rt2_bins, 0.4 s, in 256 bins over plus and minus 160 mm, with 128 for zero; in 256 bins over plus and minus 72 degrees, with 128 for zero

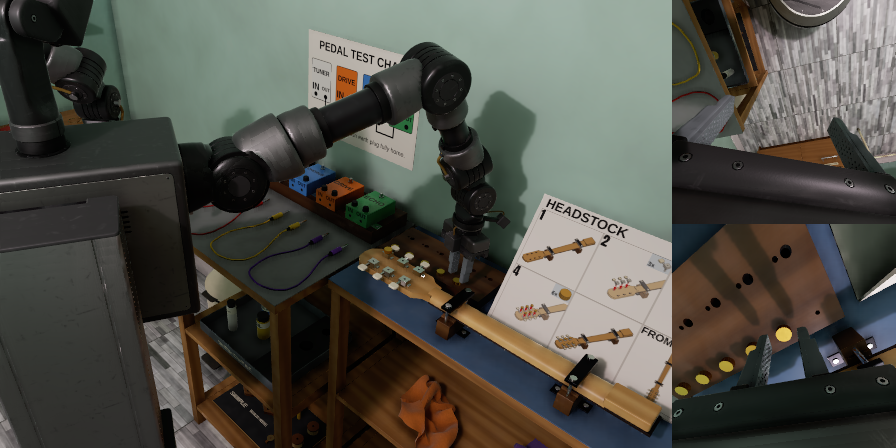R 126 -770 61, 0 0 -100, -99 -12 0, 31. L 454 -52 211, 0 0 -100, 0 100 0, 110. Base. Camera -745 -138 829, 79 -30 -53, -33 -94 3

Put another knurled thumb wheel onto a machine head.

0 129 129 117 128 128 128 182 128 128 128 128 128 128 0 128 128 128
